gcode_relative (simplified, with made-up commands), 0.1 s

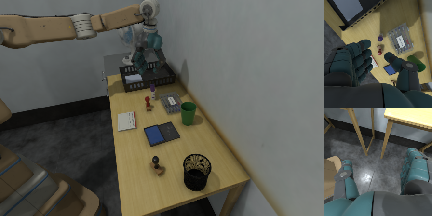R 612 -326 42, 38 65 -66, 88 -48 3, 156, tips 0 -96 181, 43 93 184, 14 93 184, -14 93 184, -43 93 184. L 408 685 216, -9 -4 -100, 96 27 -10, 38, tips 0 33 180, 43 -30 183, 14 -30 183, -14 -30 183, -43 -30 183. Camera 872 -4 614, -39 67 -63, 88 48 -4

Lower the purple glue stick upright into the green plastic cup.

T1 G91 G1 X-0.2 Y0.2 Z-9.0
T2 G91 G1 X0.3 Y0.2 Z-8.9 A0.0 B0.0 C0.0 S38.6
